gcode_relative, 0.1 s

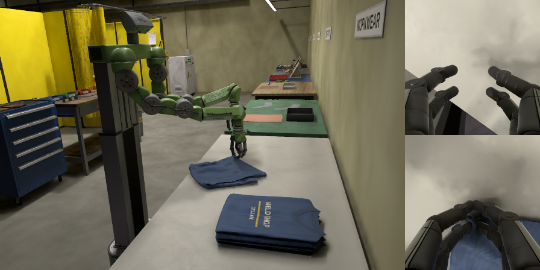R 596 71 831, 0 0 -100, 80 -60 0, 0, tips 18 -3 147, 18 6 148, -18 11 146, -18 -6 147. L 529 330 918, 0 0 -100, 67 -74 0, 44, tips 18 30 146, 18 -30 147, -18 -30 147, -18 30 146. Base. Camera 871 -1580 1448, -27 92 -28, 96 27 -5

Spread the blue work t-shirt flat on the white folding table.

T1 G91 G1 X-1.9 Y-2.6 Z8.1
T2 G91 G1 X0.0 Y0.0 Z0.0 A0.0 B0.0 C0.0 S44.1
